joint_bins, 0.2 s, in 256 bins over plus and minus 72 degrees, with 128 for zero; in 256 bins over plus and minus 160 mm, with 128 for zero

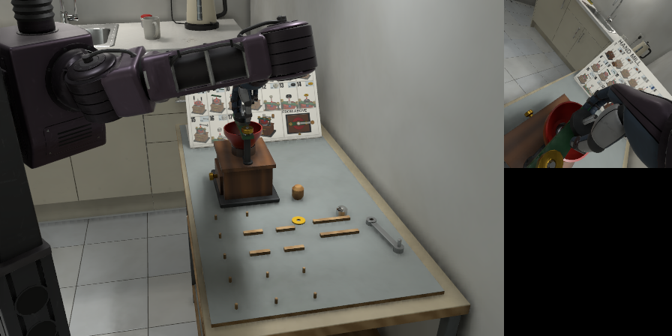R joints 108 48 -116 109 107 -39 -15, 474 -86 213, -1 -1 -100, 39 92 -1, 45, tips 13 10 105, 20 68 105, 6 68 105, -9 34 55, -18 32 49. Torso joints 688. Base. Camera -318 -889 656, 63 62 -46, 70 -72 0

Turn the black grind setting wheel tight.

116 124 143 112 149 105 81 112 128 130 128 128 126 128 128 126 128 128 128 128 128 129 128 128 128 128 128
